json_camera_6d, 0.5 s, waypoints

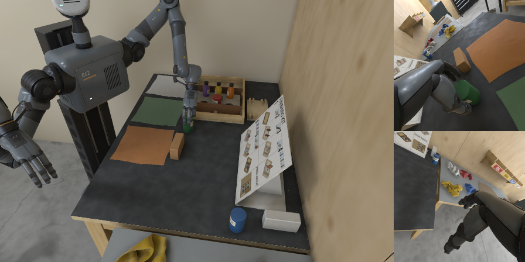R -490 116 807, -1 77 64, 78 40 -47, 96, tips 17 -13 122, 29 106 123, 6 107 125, -18 107 121. L -45 -71 1291, -1 77 64, 6 -64 77, 74, tips 17 -1 124, 28 -91 124, 6 -92 125, -13 -40 67. Base. Camera 1679, 1 -77 -64
{"right": {"position": [-0.490, 0.116, 0.807], "rotation": [0.620, -0.497, 0.608, 0.785, 0.403, -0.471], "gripper": 0.096, "thumb": [0.017, -0.013, 0.122], "index": [0.029, 0.106, 0.123], "middle": [0.006, 0.107, 0.125], "ring": [-0.018, 0.107, 0.121]}, "left": {"position": [-0.045, -0.071, 1.291], "rotation": [-0.998, -0.049, 0.040, 0.062, -0.639, 0.766], "gripper": 0.074, "thumb": [0.017, -0.001, 0.124], "index": [0.028, -0.091, 0.124], "middle": [0.006, -0.092, 0.125], "ring": [-0.013, -0.040, 0.067]}, "base": [0.000, 0.000, 0.000]}

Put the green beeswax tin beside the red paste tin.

{"right": {"position": [-0.490, 0.116, 0.807], "rotation": [0.620, -0.497, 0.607, 0.785, 0.402, -0.471], "gripper": 0.096, "thumb": [0.017, -0.013, 0.122], "index": [0.029, 0.106, 0.124], "middle": [0.006, 0.107, 0.125], "ring": [-0.018, 0.107, 0.121]}, "left": {"position": [-0.045, -0.065, 1.295], "rotation": [-0.998, -0.047, 0.042, 0.062, -0.638, 0.767], "gripper": 0.074, "thumb": [0.017, -0.001, 0.124], "index": [0.028, -0.092, 0.124], "middle": [0.006, -0.092, 0.125], "ring": [-0.013, -0.040, 0.067]}, "base": [0.000, 0.000, 0.000]}
